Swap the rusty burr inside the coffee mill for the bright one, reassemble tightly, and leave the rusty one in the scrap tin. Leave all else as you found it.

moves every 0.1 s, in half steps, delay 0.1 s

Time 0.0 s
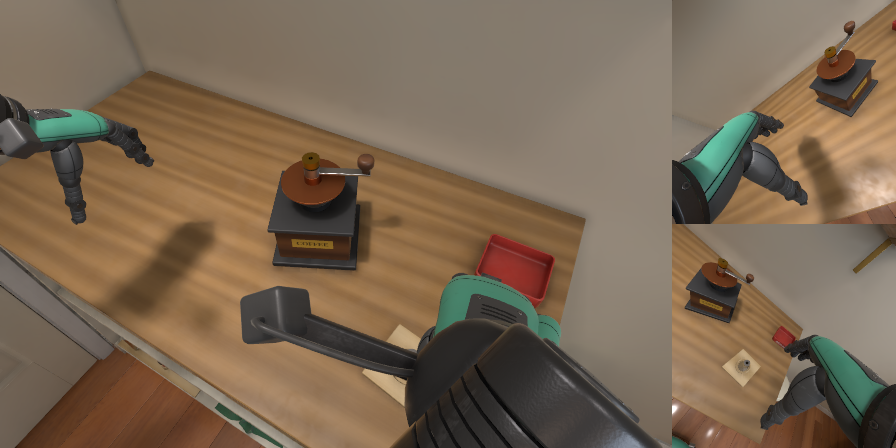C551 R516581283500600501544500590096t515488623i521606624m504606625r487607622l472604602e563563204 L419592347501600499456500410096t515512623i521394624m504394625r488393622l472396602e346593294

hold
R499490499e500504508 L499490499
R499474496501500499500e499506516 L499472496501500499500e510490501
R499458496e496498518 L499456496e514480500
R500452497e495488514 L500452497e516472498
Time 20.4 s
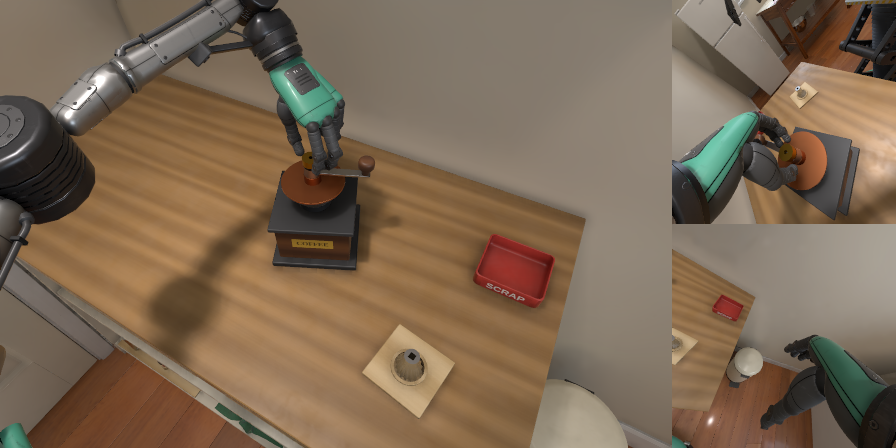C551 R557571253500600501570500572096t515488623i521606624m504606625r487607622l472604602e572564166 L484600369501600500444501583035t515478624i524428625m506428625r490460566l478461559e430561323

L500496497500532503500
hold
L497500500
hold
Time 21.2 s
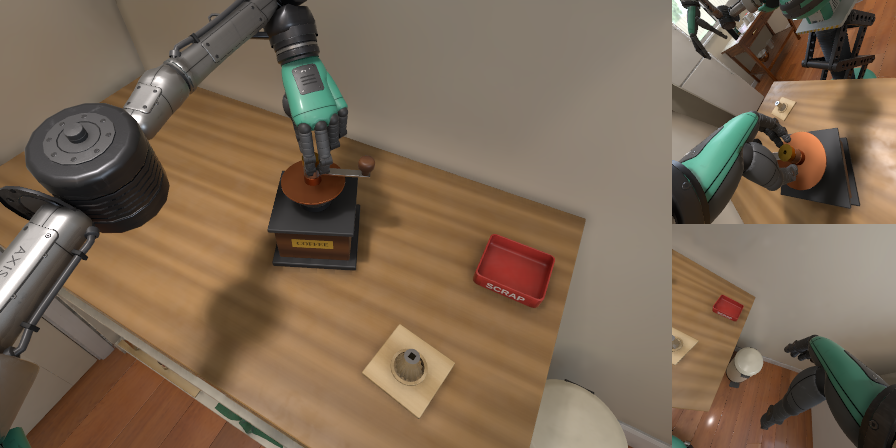C551 R557571253500600501570500572096t515488623i521606624m504606625r487607622l472604602e572564166 L484601368500600500462500593035t515478624i524428625m506428625r490460566l478461559e440561321

L500498497t500497500i500503500m500503500
L500498497500498500500t500492500i500509500m500509500
L501500499500496500500t500497500i499501500m500501500
L500500500500496500500t501489498i499505499m500505499r500499498l501500499
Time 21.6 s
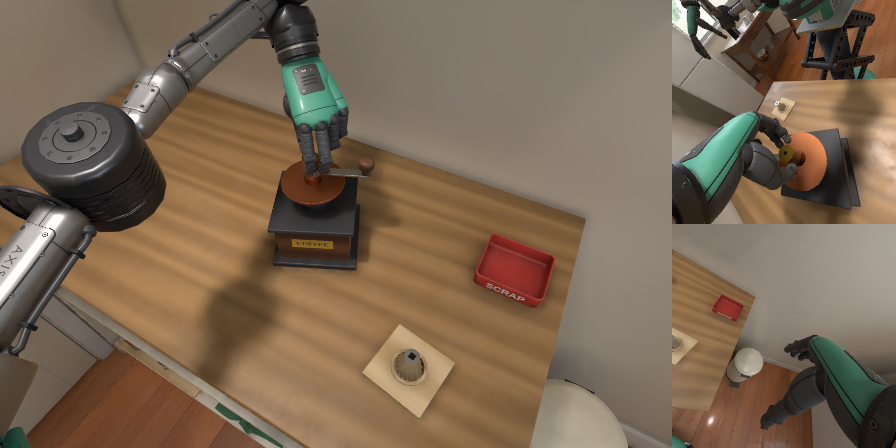C551 R557571253500600501570500572096t515488623i521606624m504606625r487607622l472604602e572564166 L484600368500600500462500593029t515475624i524431625m506431625r490460566l478461559e438561322

L500500500500494500500t500502500i500503500m500499500r500499500l501500500
L500500500500488500500t500496499i500504499m500503499
L500500500500466500500t501486496i499507498m500508497r500500498l500500498e432492510
L497500500501438499500t502477493i498509497m499511496
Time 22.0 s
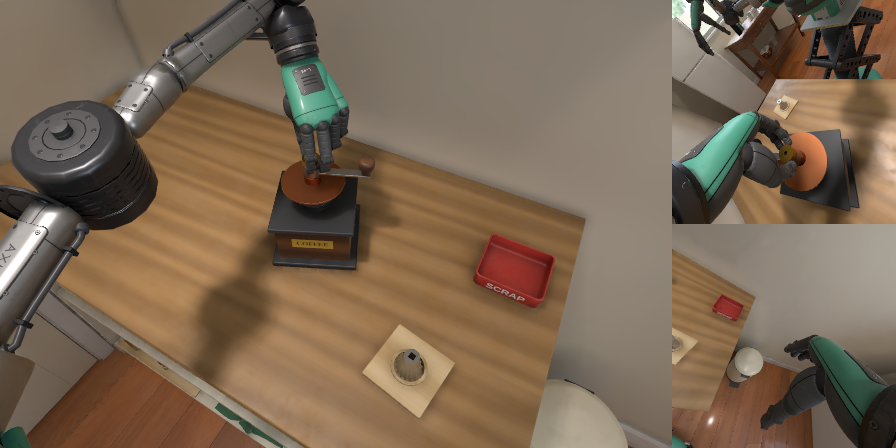C551 R557571253500600501570500572096t515488623i521606624m504606625r487607622l472604602e572564166 L484600368500600500457500590024t515473624i524435625m506433625r490459565l479461559e435561322

L496500499500412497500t502482495i498508498m499507498r500500497
L499500499500396497500t503480493i498509497m500508497r500500497l501500498e357496492
L500500497499388499500t504478493i498511497m500510497l501499498
L500500497501388499500t504477491i498512496m500510496r500500497l501499498
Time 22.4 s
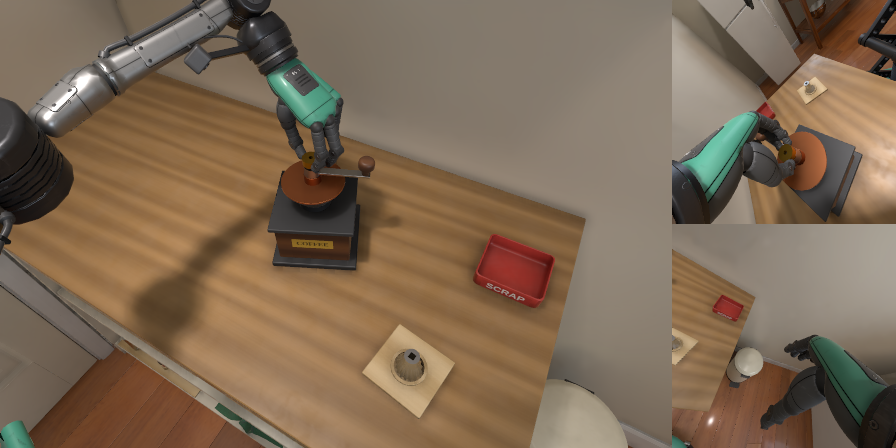C551 R557571253500600501570500572096t515488623i521606624m504606625r487607622l472604602e572564166 L484600368499600500416499554019t515470623i523435625m506435624r490459562l479461556e410560323

L500502497501390499500r500500497l500500498
L501502499501392499500l500500498
L501502499501394499500t504478492m500511496r499499497l500500498e456500479
L501502499500394500500
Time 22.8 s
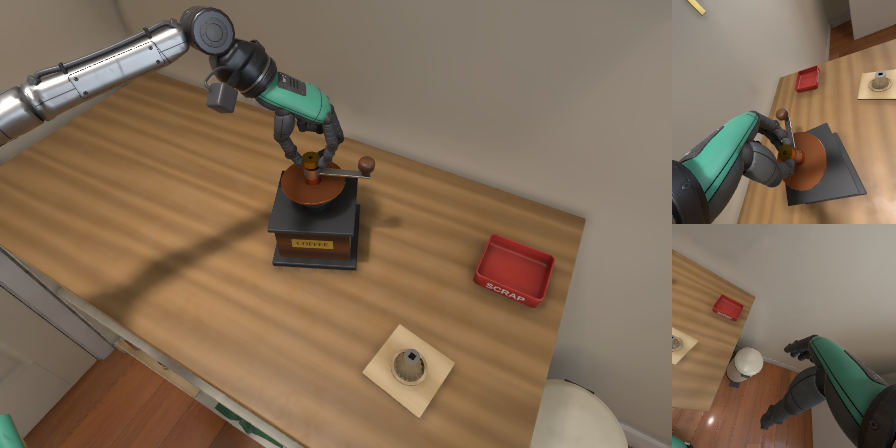C551 R557571253500600501570500572096t515488623i521606624m504606625r487607622l472604602e571563165 L484600368499600500402499480019t514470623i523435625m506435624r491460559l479460554e391561318

L501502499500394500500l500499498
L503502500500394500500e518476504
L503502500501392501500r500499499l500499499
L501502501501388501500
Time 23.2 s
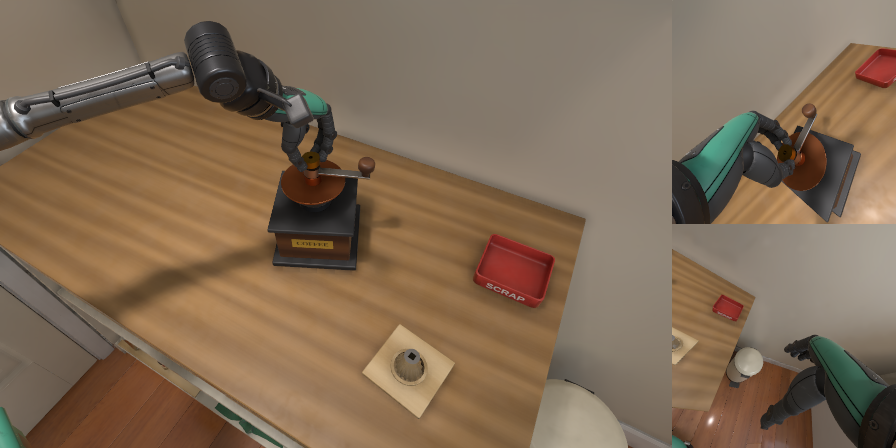C551 R557571253500600501570500572096t515488623i521606624m504606625r487607622l472604602e572564165 L484600368501600499441500419019t514470623i523436624m506435624r490459557l478459552e389558317

L501502501500386503500e584456517
L501500501500386503500
L501500501501386504500
L501500501500386503500e610476507
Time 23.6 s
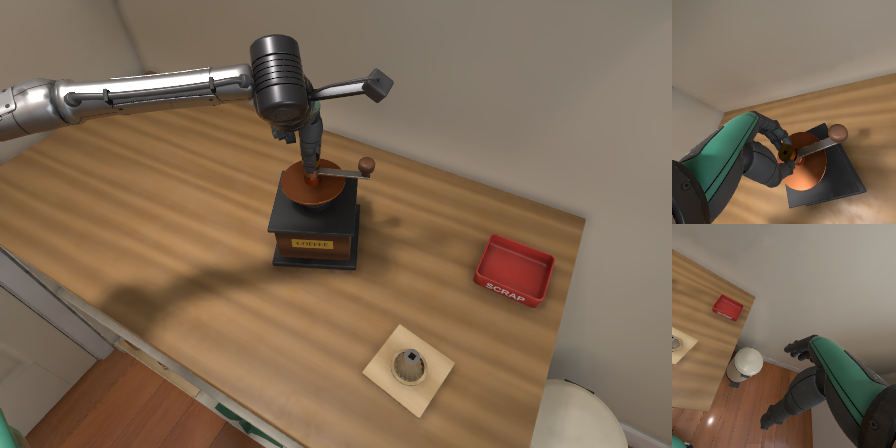C551 R557571253500600501570500572096t515488623i521606624m504606625r487607622l472604602e572564165 L484600368501600499515499401019t514470623i523435624m506435624r490458556l478458551e404550320

L500500503500386503500
L500498503500386503500
L500500503500386503500e607510493
L500502500499386501500e613494478
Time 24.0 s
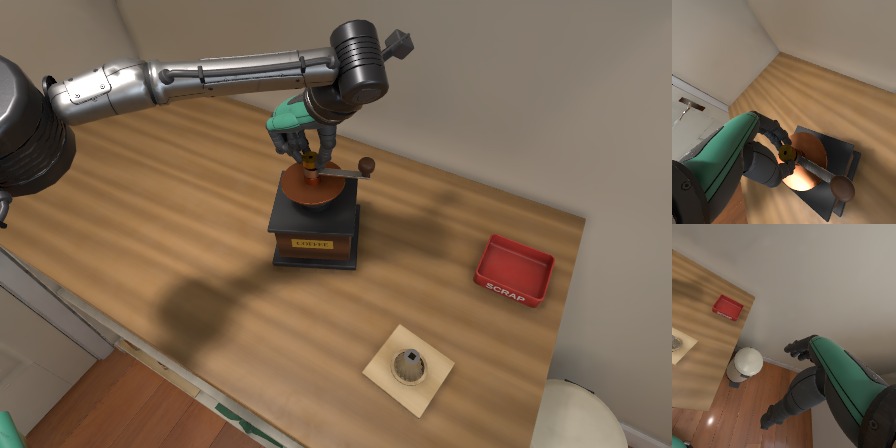C551 R557571253500600501570499572096t515488623i521606624m504606625r487607622l472604602e572564165 L484600368501600500581499442019t515470623i523436624m506436624r490458556l478458551e425548321

L500500500499400501500t505477492m500510496r500499499e606482466
L500498500500422503500e591490466
L501498501500452500500e560498478
L500498503500478500500
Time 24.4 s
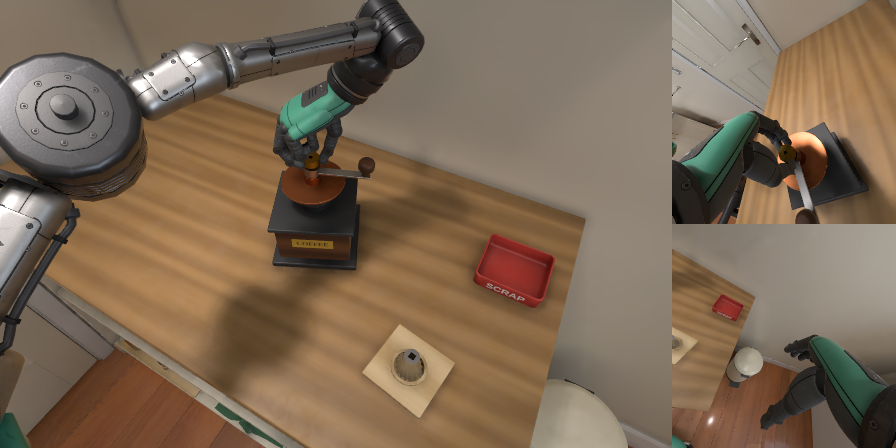C551 R557571253500600501570499572096t515488623i521606624m504606625r487607622l472604602e572564166 L484601368500600500600500507019t516470623i523435624m506436624r490457556l478458551e445546315

L499498501
hold
Lt503478492
Lt501489497i499505499m500505498
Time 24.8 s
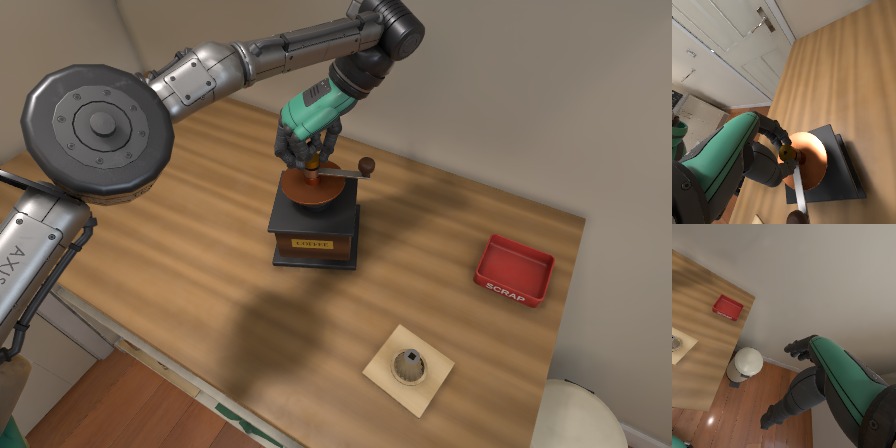C551 R557571253500600501570500572096t515488623i521606624m504606625r487607622l472604602e572564165 L484600368500600500599500517019t516470623i523435625m506436624r490457556l478458551e449547314

L500498500501502499500t500501500i500499500m500501500
Lm500499500
L500500500500502500500t500502500i500499500m500499500
L499500501499516501500t500502500i500498500m500498500
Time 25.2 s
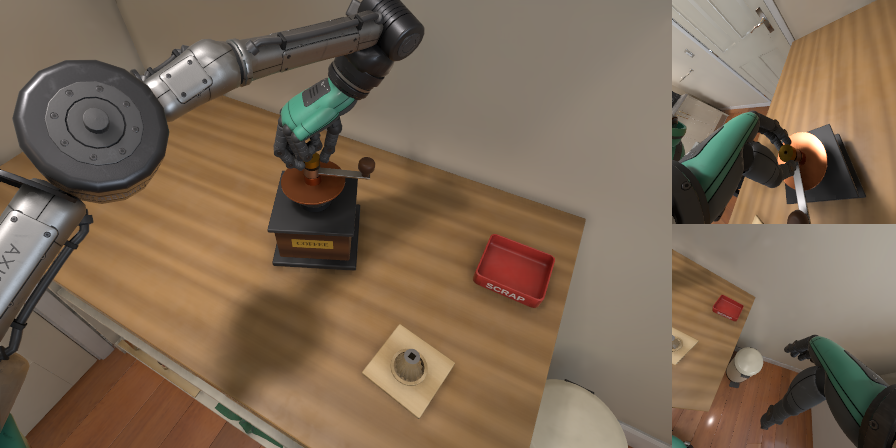C551 R557571253500600501570500572096t515488623i521606624m504606625r487607622l472604602e572564165 L484600368500600500599500516023t515472624i523433625m506434625r490457556l478458551e448546314

L500500500500536500500t500503500i500497500m500497500
L499500499500564500500t500505500i500495500m500494500r500502503l500501503e441470509
L499500499500592500500r500502506
L499500499500610500500t500503501r500501505l501502506e398478516
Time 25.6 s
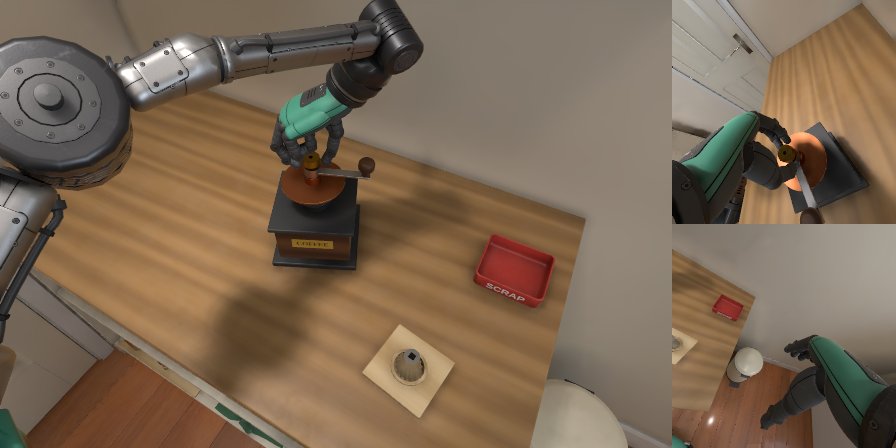C551 R557571253500600501570500572096t515488623i521606624m504606625r487607622l472604602e572564165 L484601368500600500599500483031t515476624i523430625m506430625r490458557l478459552e443542315

L500498497500614500500t500502501m500499501r500500503e387494516
L500500497500614500500r500500502l500500503e377520518
L500500497500614500500r500500502l500500502e377538515
L500502497500616500500r500500502l500500502e379558510
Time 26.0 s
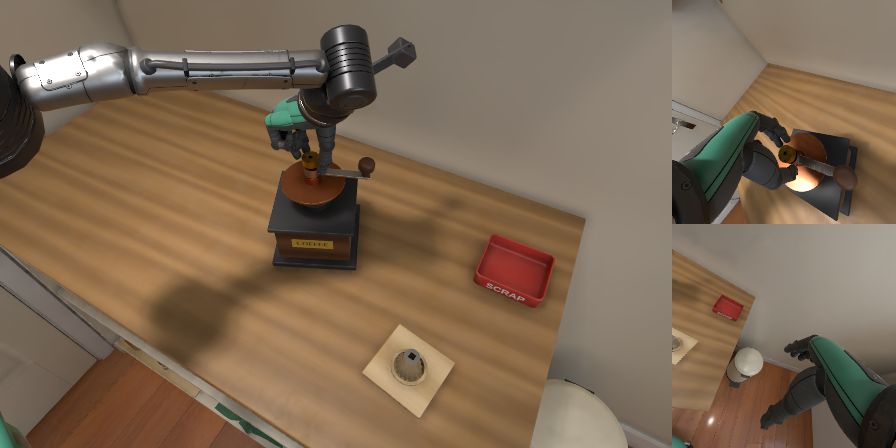C551 R557571253500600501570500572096t515488623i521606624m504606625r487607622l472604602e572564165 L484600368500600500547500412036t515479625i523428625m506428626r490459563l478460558e414543319

L499500499500616500500r500500502
L497502500500614500500r500500502
L497500500499614499500
L499502499499612499500r500501501
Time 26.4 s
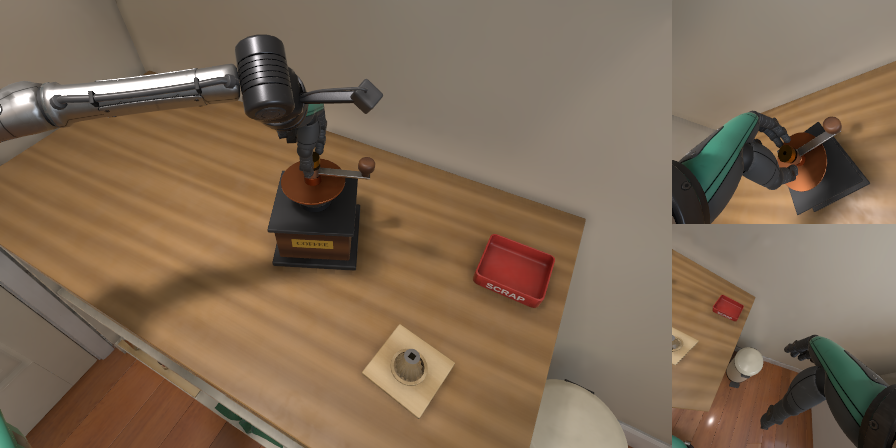C551 R557571253500600501570500572096t515488623i521606624m504606625r487607622l472604602e572564165 L484600368500600500478500403036t515479625i523428625m506428626r490459565l478461559e398552319

L497502500499608499500r500501501
L499502501500604500500
L499502501497602500500e500506500
L500502500497602500500
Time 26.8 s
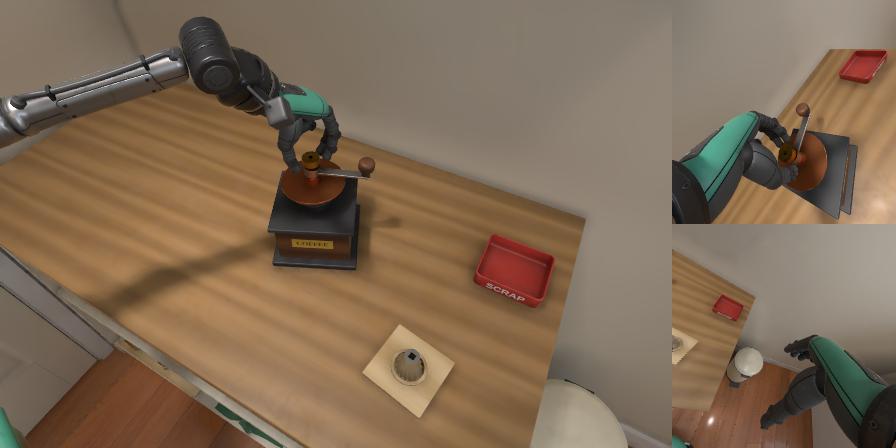C551 R557571253500600501570500572096t515488623i521606624m504606625r487607622l472604602e572564165 L484600368499600501417500445036t515479625i523428625m506428626r490460566l479461559e388559316

L500500500499604499500
L499502501499608499500
L500500503499612499500
L501498501500616500500e616490529
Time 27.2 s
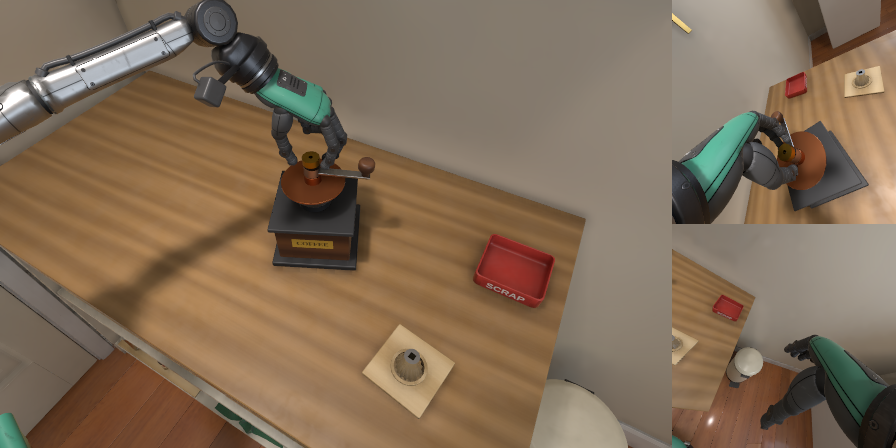C551 R557571253500600501570499572096t515488623i521606624m504606625r487607622l472604602e572564166 L483600368500600500401500515036t515479625i523428625m506428626r490460566l479461559e395559319

L503498500500612500500
L503496500499608501500
L501500499500590503500
L501500499500572503500
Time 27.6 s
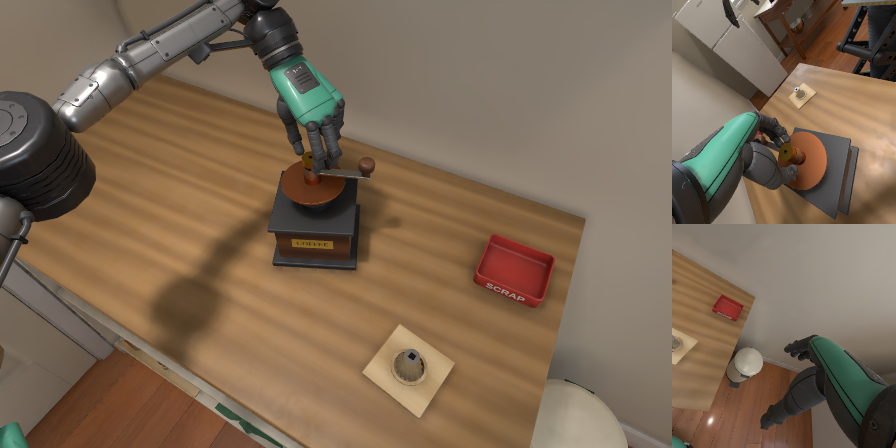C551 R557571253500600501570499572096t515488623i521606624m504606625r487607622l472604602e571564165 L484600368501600500440501580036t515479625i523428625m506428626r490460566l479461559e420559324

L499498499500542503500
L500498497500518503500
hold
L497500500
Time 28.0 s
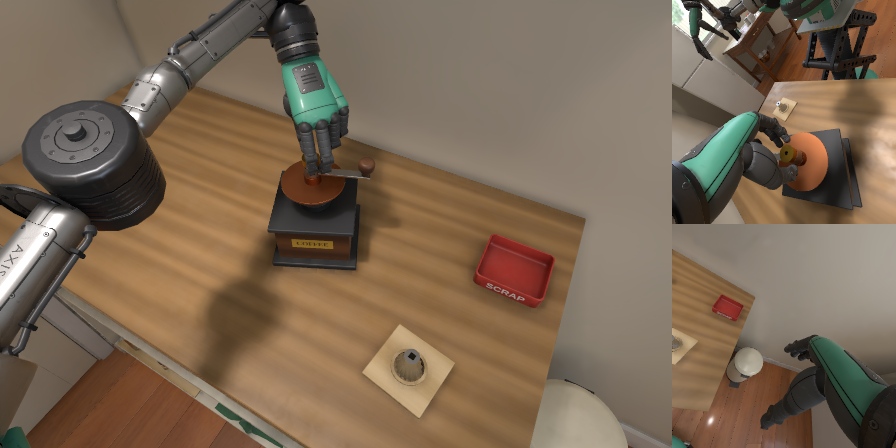C551 R557571253500600501570500572096t515488623i521606624m504606625r487607622l472604602e571564165 L484600368501600499462501593036t515479625i523428625m506428626r490460566l479461559e439560321

hold
hold
hold
L499500499t500495500i500503501m500505500
L499502499500498500500t500494500i500508501
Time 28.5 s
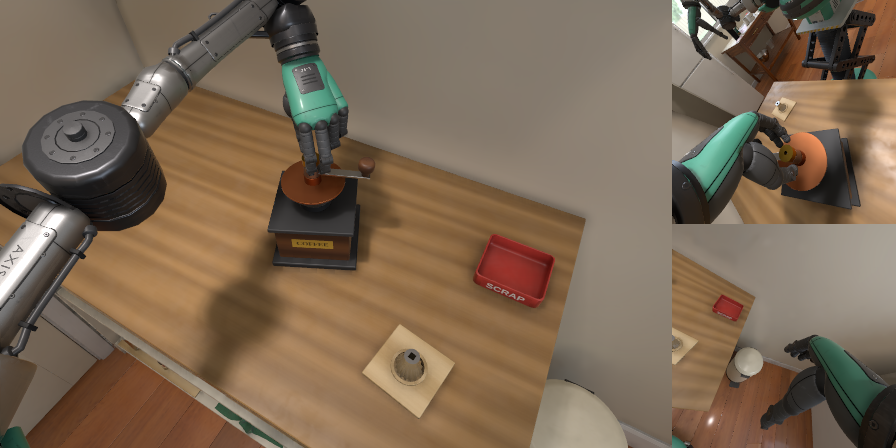C551 R557571253500600501570500572096t515488623i521606624m504606625r487607622l472604602e571564165 L484600368500600500462500593035t515478625i523428625m506428626r490460566l479461559e439560321

Li500510500m500506500
L499500501500496500500t500495500i500507500m500506500
L499498501500494500500t500495500i500502500m500505500
L499500501500488500500t500495499i500505499m500502499
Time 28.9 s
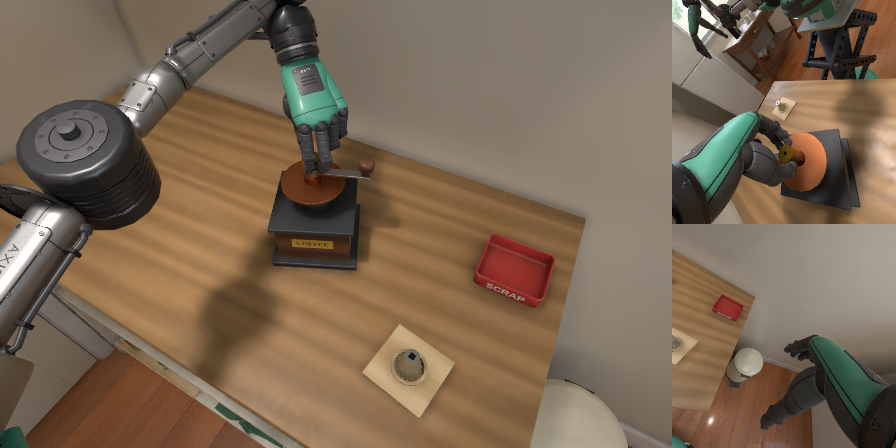C551 R557571253500600501570500572096t515488623i521606624m504606625r487607622l472604602e571564165 L484600368500600500461500592023t515473625i524435626m506434626r490460566l479461559e438560322

L499502501500466500500t501485495i499510496m500507496r500499498l500500498e429492510
L499502501500438500500t502482494i498512496m500509496r500500497
L497500500501412499500t502480493i497513496m500510496l501500497
L499500499501396499500t503477492i497514496m500512495r500500497e353494491
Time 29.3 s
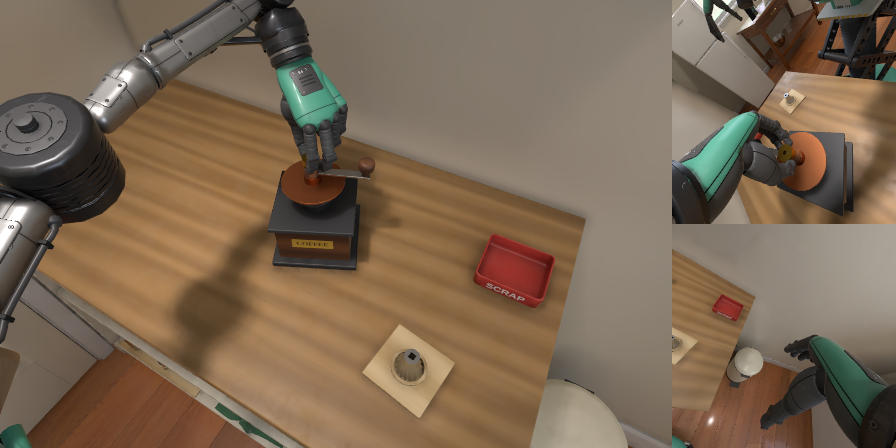C551 R557572253500600501570500572096t515488623i521606624m504606625r487607622l472604602e572564166 L484601368499600500441500581020t514470624i524436625m506435625r490460564l478460558e425559324

L499500499500388497500t504475491i497516495m499513495r500500497l501499498
L499500499500386497500l501499498
L499502499500390497500r500500497l500500498
L500500500501394499500l500500498e430502471
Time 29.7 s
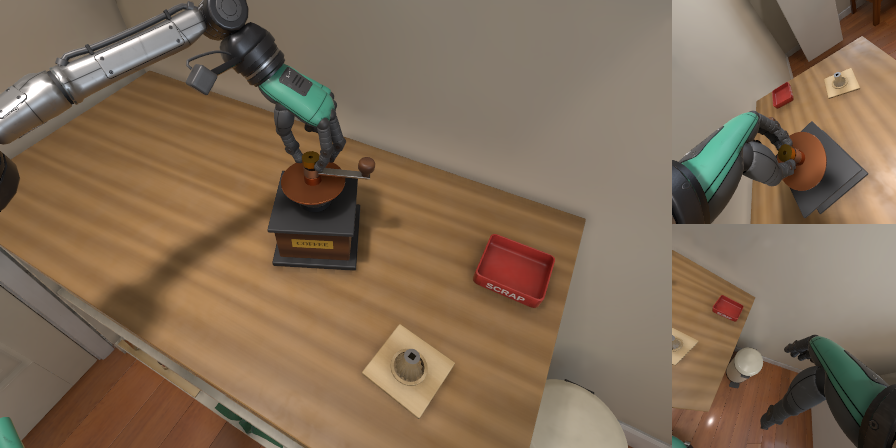C551 R557571253500600501570499572096t515488623i521606624m504606625r487607622l472604602e571563165 L484600368499600500402499518019t515470624i524436626m505435625r490460561l479460555e399559320

L500502500500396500500
L500502500500396500500t503475490r500499498l500499498
L500500500500396500500
L500500500503394500500e513476501
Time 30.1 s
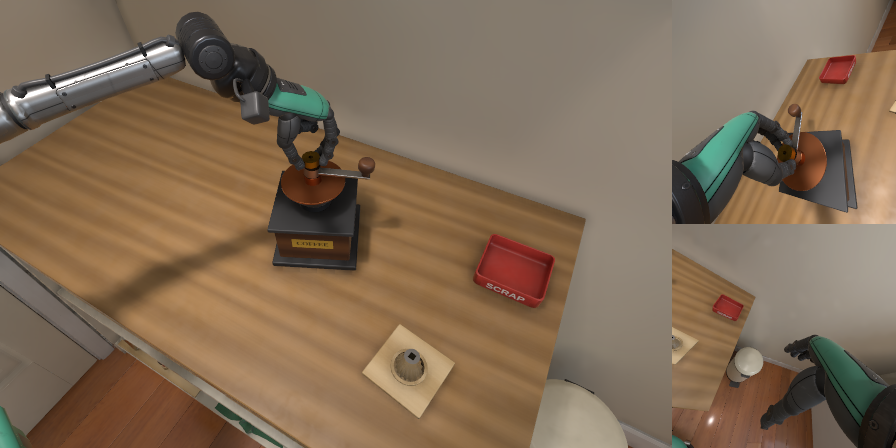C551 R557571253500600501570500572096t515488623i521606624m504606625r487607622l472604602e572564166 L484600368500600499415499447019t515470624i523436626m505436625r490460559l479460553e388559316

L500500500501392501500i498516494r499499499l500499499
L500500500501388501500
L500500500500386500500e582454516
L501498501500386500500m501511495r500499499
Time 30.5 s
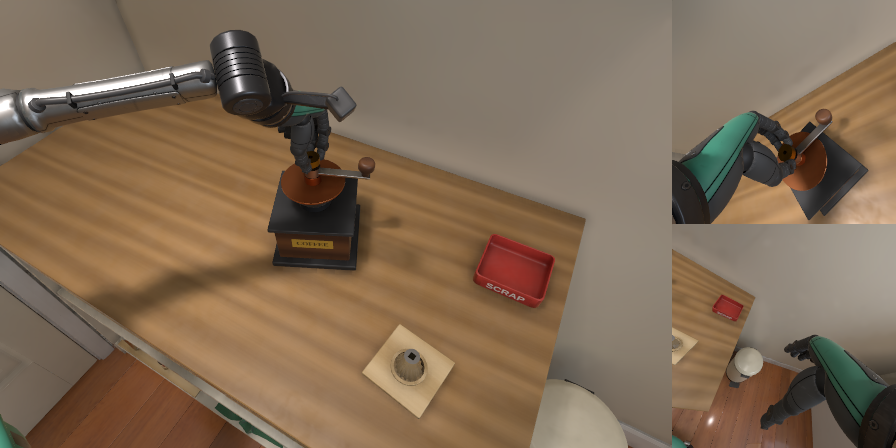C551 R557571253500600501570500572096t515488623i521606624m504606625r487607622l472604602e571564165 L484600368500600500474500403019t516470624i524436626m505436625r490459557l478458551e395553318

L500498503500388500500
L500498500501388501500t501482494i498511496m500507497r500499499l500500499e609474505
L500498500501386501500t502479493i498512496m500508497r500499499
L501496501500386500500t502477492i497513496m500509496
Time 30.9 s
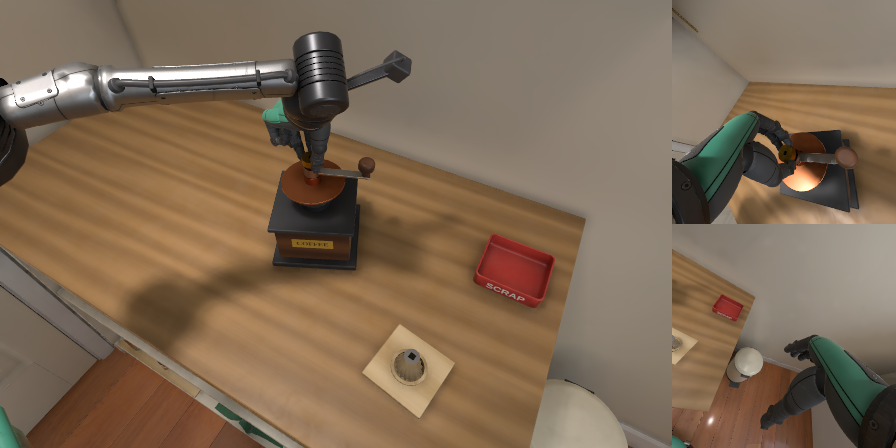C551 R557571253500600501570500572096t515488623i521606624m504606625r487607622l472604602e572564166 L484600368500600500551500414019t515471624i524437625m506436625r490458556l478458551e415546320

L500496503500388500500t503474490i497515495m500511495e600514494
L499498501500388500500e603506483
L499498499500400500500e601492473
L500498500500422500500i497514495e587494470
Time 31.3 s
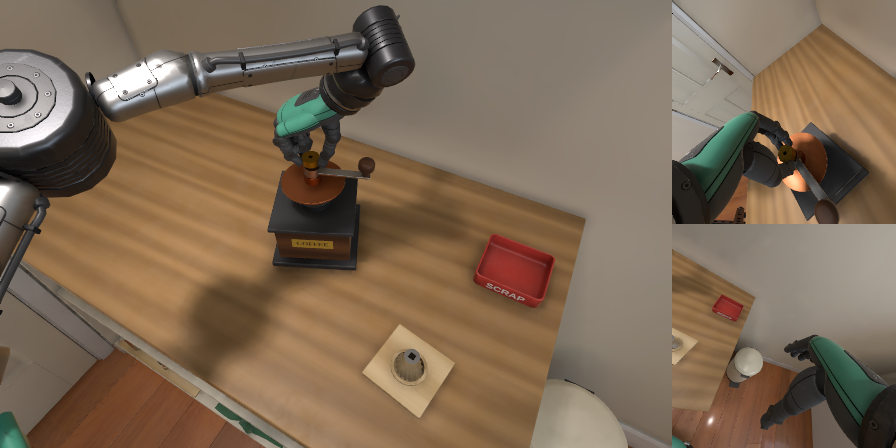C551 R557571253500600501570499572096t515488623i521606624m504606625r487607622l472604602e572564166 L484601368500600500597500477019t514471624i524437625m507436625r490457556l478458550e436547319

L500496500500450500500e559496474
L499496501501476499500
Lt503478492i498513495m499509496
L500496500t503480494i498512496m499508497
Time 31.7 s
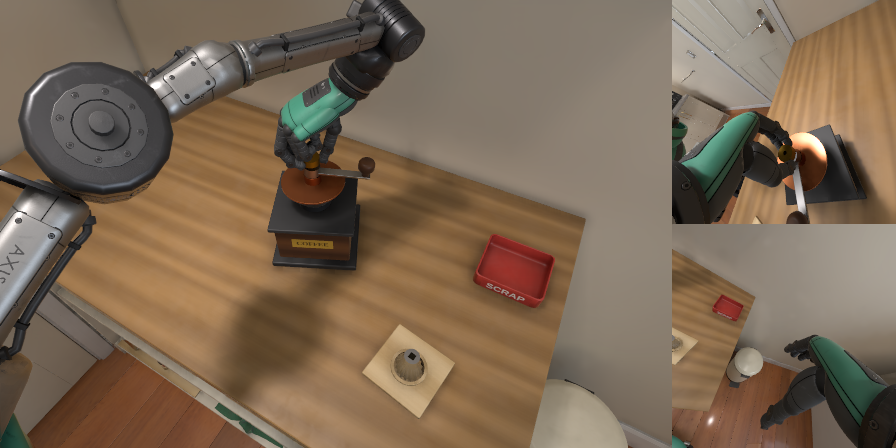C551 R557571253500600501570500572096t515488623i521606624m504606625r487607622l472604602e572564166 L484601368499600500599500517019t515470624i524437625m506436625r490457556l478458550e449546314

Lt504478493i498513496m500509497
L500496500500502500500t502489497i499507498m500505498
Lt500500499i499500500m501500500
L500498500500502500500t500501500i500499500m500499500
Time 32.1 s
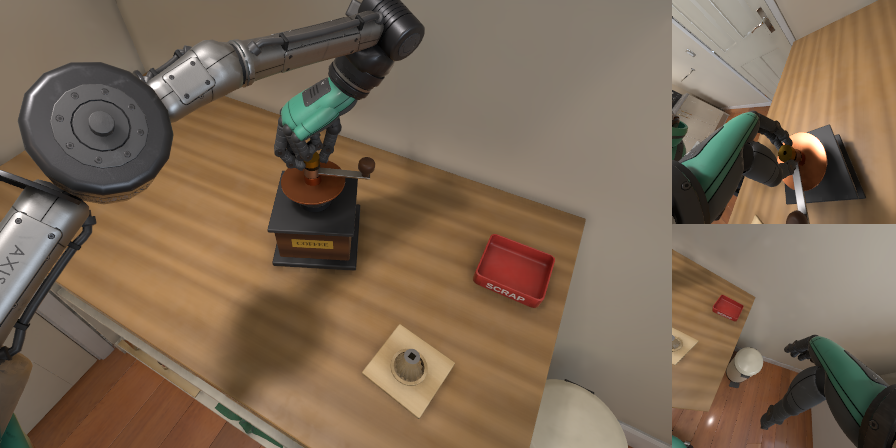C551 R557571253500600501570500572096t515488623i521606624m504606625r487607622l472604602e572564166 L484600368500600500599500516020t515471624i524436626m506435625r490457556l478458550e449546314

L500498500500502500500t500502500i500499500m500499500
L499498499500514500500t500502500i500499500m500498500
L499500499500534500500t500502500i500498500m500498500e468482508
L499500499500562500500t500505500i499493499m500494499r500501504l500501503
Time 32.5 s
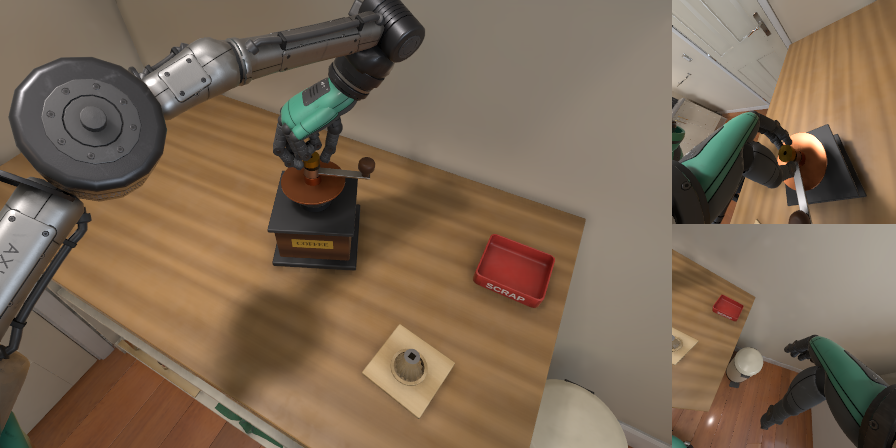C551 R557571253500600501570500572096t515488623i521606624m504606625r487607622l472604602e572564166 L484600368500600500600500509025t515474624i524434626m506433625r490457556l478458550e448545314

L499500499500590500500i500494500m500496500r500501503e418468513
L497500497500608500500r500502507l501502506
L499500499499614499500i500499500r500501504l501501503e387498519
L500502497500614500500l501502504e381520519
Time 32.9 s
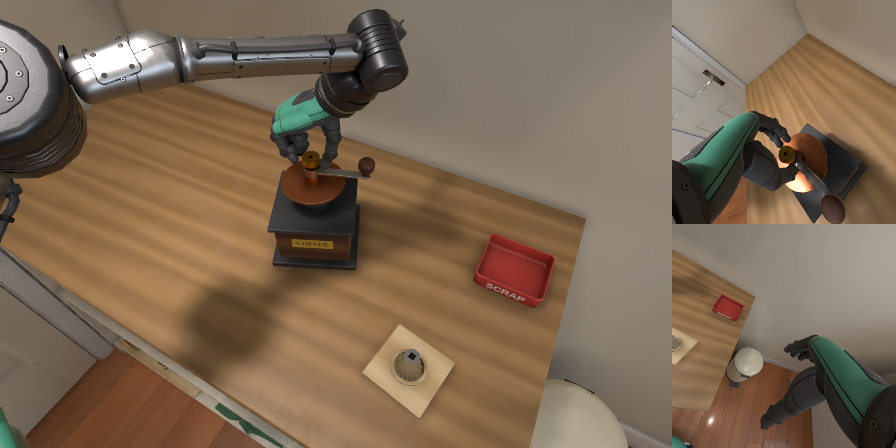C551 R557571253500600501570500572096t515488623i521606624m504606625r487607622l472604602e572564165 L484600368500600500585500447035t514478624i524428626m506428625r490459561l478460555e433539316

L500502497500614500500r500500502l501501503e380542517
L500500497500616500500r500500502e381556510
L497500500500614500500r500500502
L497500500500614500500r500500502l500500501
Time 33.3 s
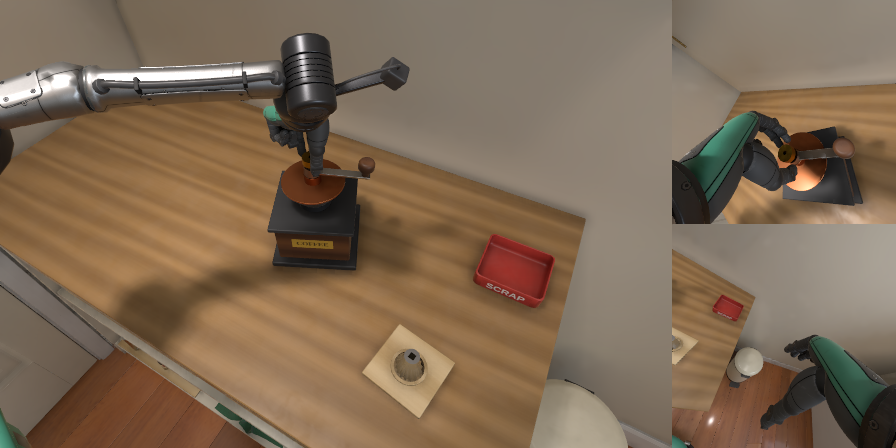C551 R557571253500600501570500572096t515488623i521606624m504606625r487607622l472604602e572564165 L484600368500600500520500402035t514478624i524428625m506428625r490459564l479461558e409546319

L499500499500614500500
L499502499500614500500
L497504500499610499500r500501501e455530487
L497504500499606499500
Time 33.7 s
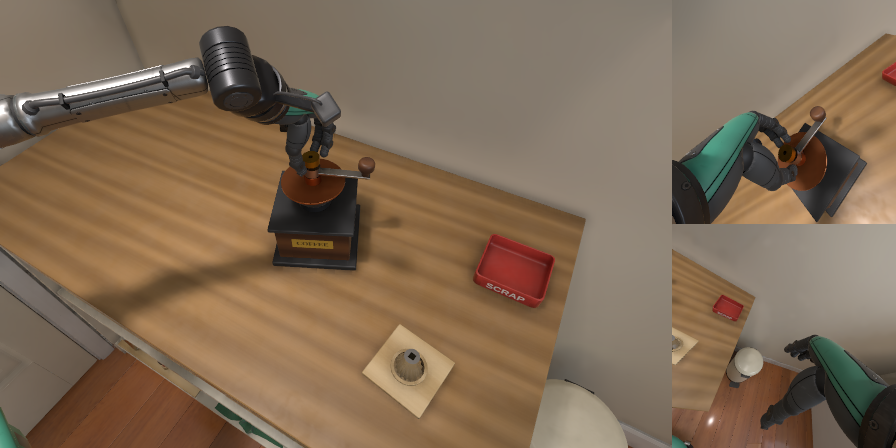C551 R557571253500600501570500572096t515488623i521606624m504606625r487607622l472604602e572564165 L484600368499600501443500418035t514478624i524428625m506428625r490459565l479461559e391557317

L499500501499602499500
L499502501497600500500
L500500503497604500500
L501500501497608500500
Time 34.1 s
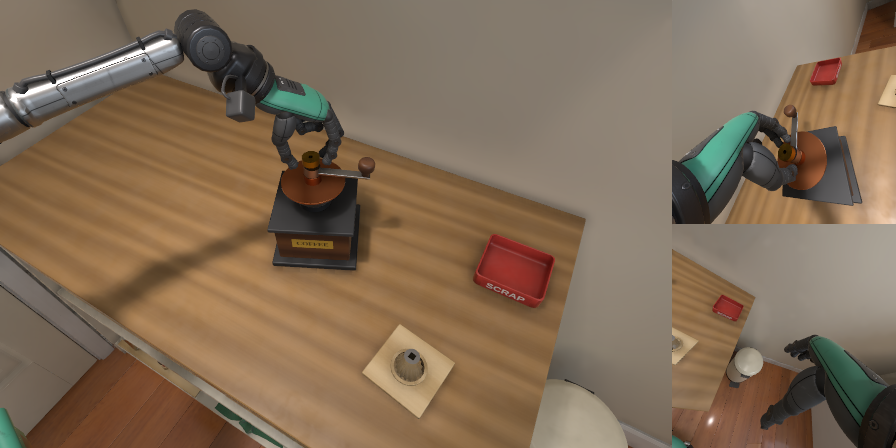C551 R557571253500600501570499572096t515488623i521606624m504606625r487607622l472604602e572564166 L483600368499600500403499476035t514478624i524428625m506428625r490460566l479461559e389560317

L501500501499612499500e588490527
L500500500500614500500
L500498500501612499500
L503498500500608500500
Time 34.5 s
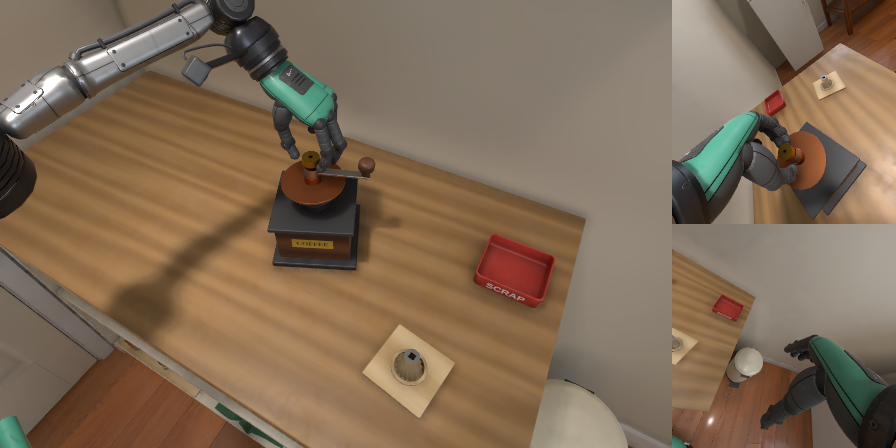C551 R557571253500600501570499572096t515488623i521606624m504606625r487607622l472604602e572564166 L483600368500600500414500551035t514478624i524428625m506428625r490460566l479461559e406558322

L501500501499594501500
L501500499500574503500
L500500497500546503500
hold
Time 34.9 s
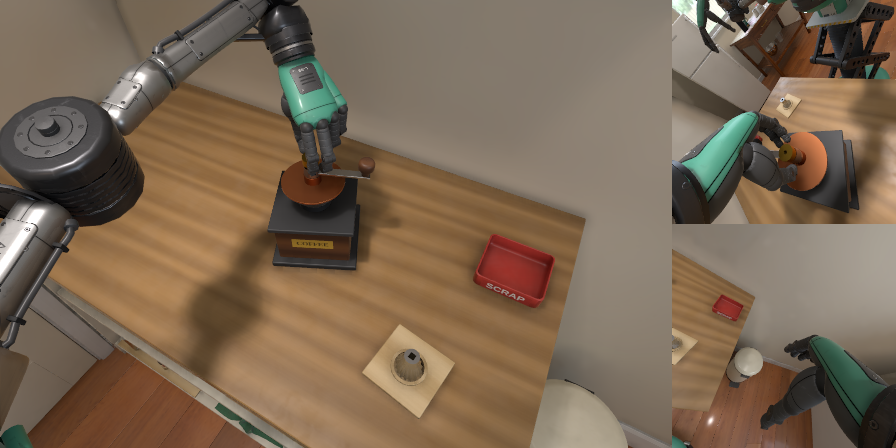C551 R557571253500600501570500572096t515488623i521606624m504606625r487607622l472604602e572564166 L484600368501600499459501591035t514478624i524428625m506428625r490460566l479461559e433560323

hold
hold
L499498501501500501500
L500498500
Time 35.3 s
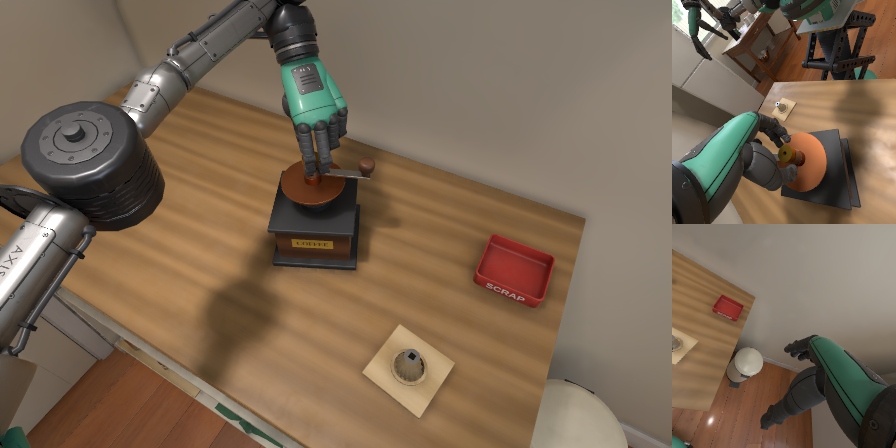C551 R557571253500600501570500572096t515488623i521606624m504606625r487607622l472604602e572564166 L484600368500600499462501593035t514478624i524428625m506428625r490460566l479461559e439561321

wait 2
Li500501500m500501500
L500498500500498500500t501495501i500506500m500505500
L501498501500496500500t501490501i500510500
L500498500500496500500i500505500m500505500
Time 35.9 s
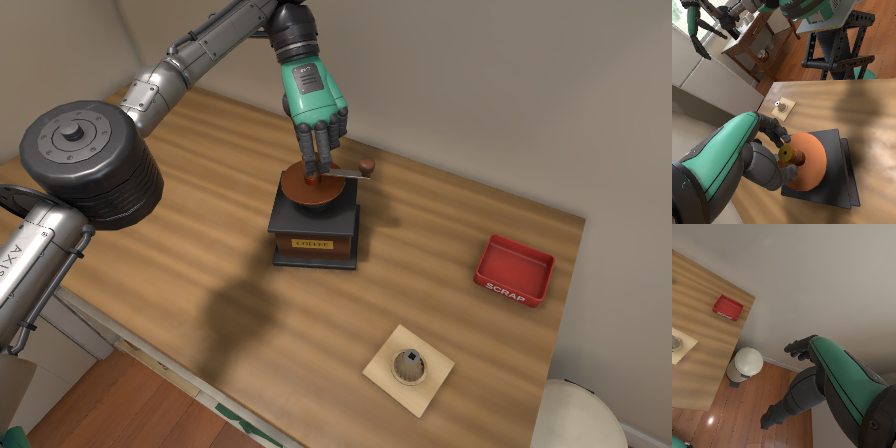C551 R557571253500600501570500572096t515488623i521606624m504606625r487607622l472604602e572564166 L484600368500600500462500593033t515477624i524430625m506430625r490460566l479461559e439560322

L500500500500496500500t500495500i500505500m500505500
L500500500500490500500t500495498i499503499m500502499
L500502500500464500500t501485495i499508498m500506497r500499498l500499498e428488511
L499502499500438500500t502479492i498511496m500508496r500500497l501500497
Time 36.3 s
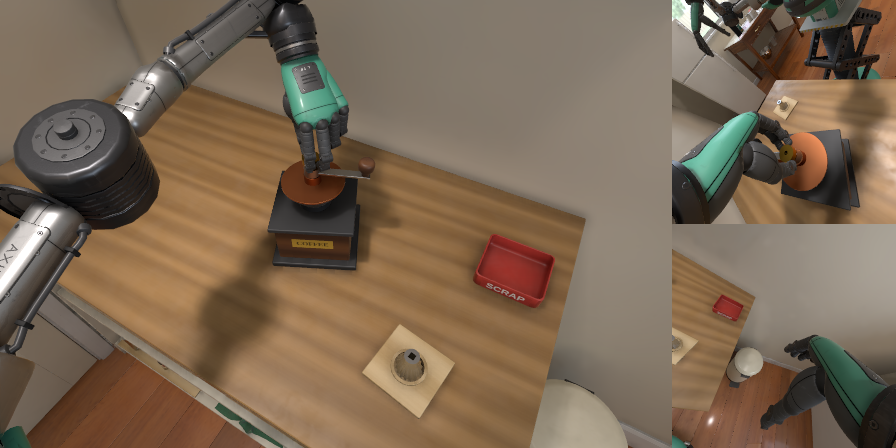C551 R557571253500600501570500572096t515488623i521606624m504606625r487607622l472604602e572564166 L484600368500600500458500591022t515472625i524435626m506434626r490460566l479461559e436560322

L496500499501412499500t502479493m500508497r500500497l501500497
L499500499501396499500t504477492i498513496m500509497r500500497l501499497
Re500500500 L500500497500388497500t505475491i498514496m499511496r500500497l501500498e364500480
L500500497500388497500t505474490r500500497l500500498
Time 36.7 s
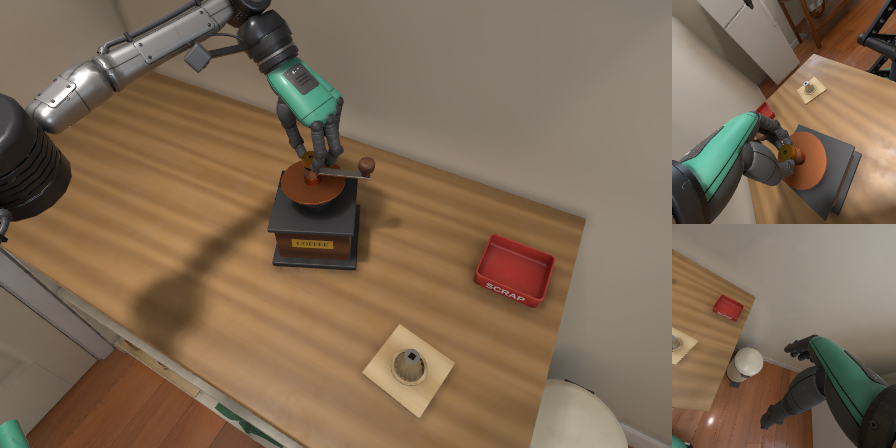C551 R557571253500600501570500572096t515488623i521606624m504606625r487607622l472604602e572564165 L484600368499600500411499546019t514470624i524436625m506435625r490460562l479460555e404558322

L501502499500390497500t505473490r500500497l500500498
L501502499501394499500l500500498
L501502499501396499500t506473490r500499497l500499498e452500478
L503502500500398500500
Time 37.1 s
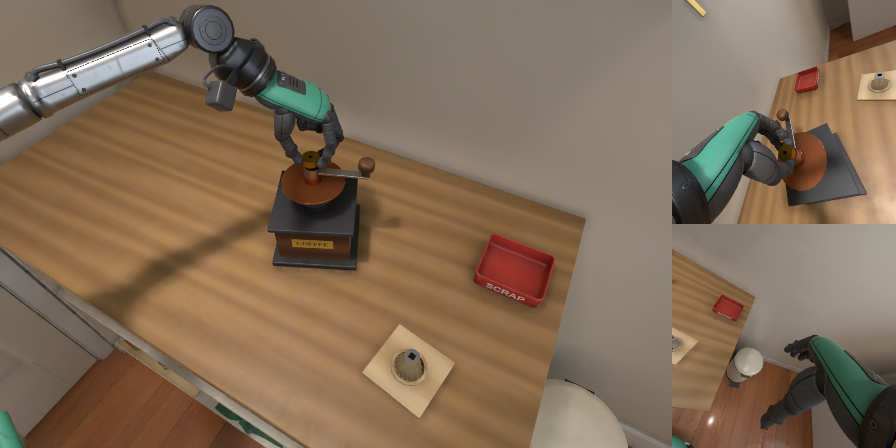C551 R557571253500600501570500572096t515488623i521606624m504606625r487607622l472604602e571564165 L484600368500600500402500481018t513469624i525436625m505435624r491460559l479460553e391559318

L503502500500396500500
L501502501501394501500i497514495r499499499l500499499
L501502501501390501500
L501500501501388501500
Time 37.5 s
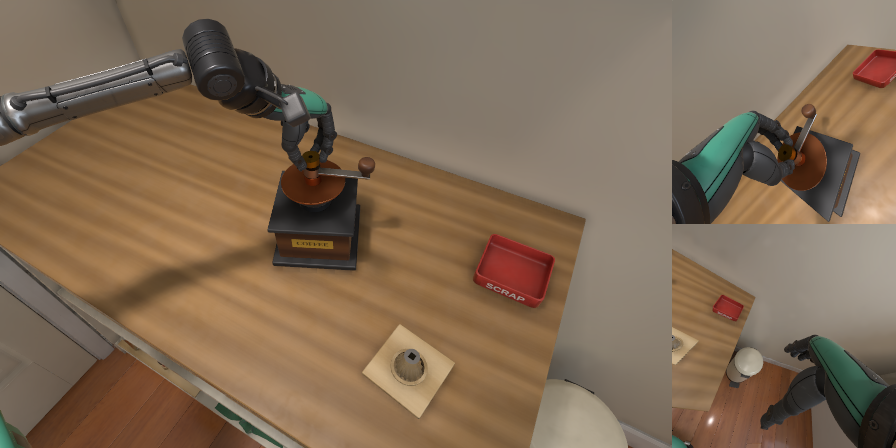C551 R557571253500600501570500572096t515488623i521606624m504606625r487607622l472604602e572564166 L484600368501600499439500421018t513469624i525436625m505435625r490459557l479459552e389557316

L501500501501386501500t507474490r500499499l500499499
L501500501500386503500
L500500503500386503500e608464512
L500500503500386503500e612466505
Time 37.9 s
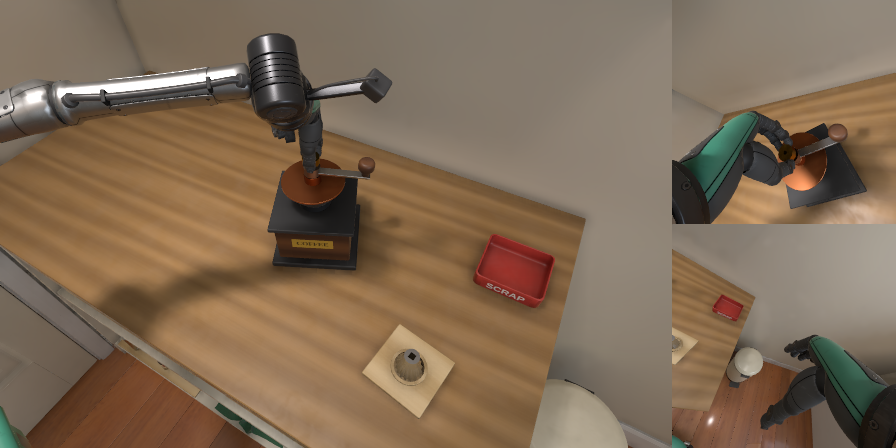C551 R557571253500600501570499572096t515488623i521606624m504606625r487607622l472604602e572564166 L484600368501600499523499403018t515469624i525436625m505436624r490458556l478458551e408549320

L500500503501386504500
L500498503500386503500e612494497
L500498503500386503500
L500502503499386501500e611504483
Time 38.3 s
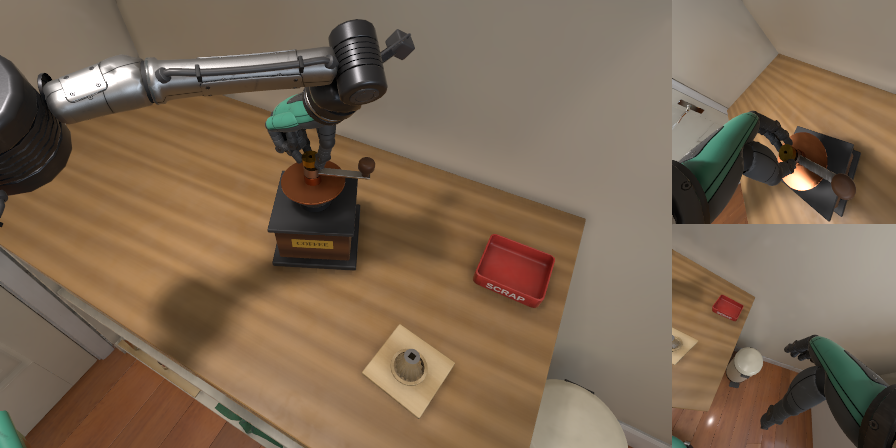C551 R557571253500600501570499572096t515488623i521606624m504606625r487607622l472604602e572564165 L484600368501600500580499440018t515470624i525436625m505436624r490458556l478458551e425547320

L499502501499398501500e606492471
L499498501500420503500e593488465
L500498503501448501500e566498475
L500498503500474500500
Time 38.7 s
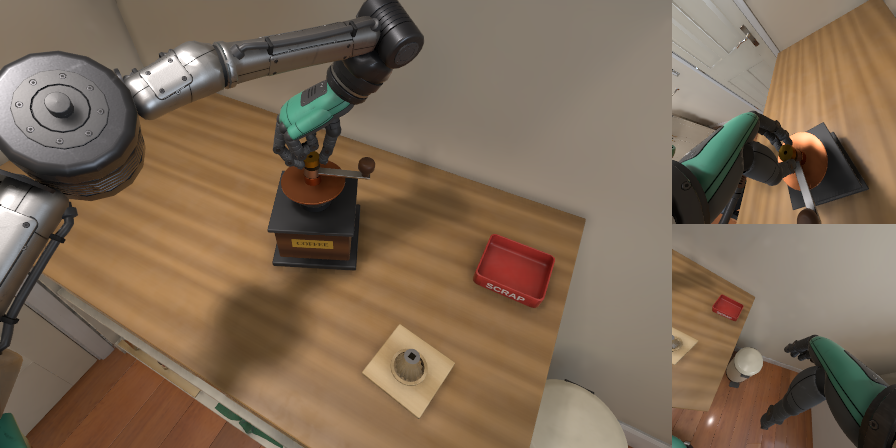C551 R557571253500600501570500572096t515488623i521606624m504606625r487607622l472604602e572564166 L484600368500600500600500505018t516470624i524436625m505436624r490458556l478458551e445546316

L499498501
L499498501500500500500
hold
hold
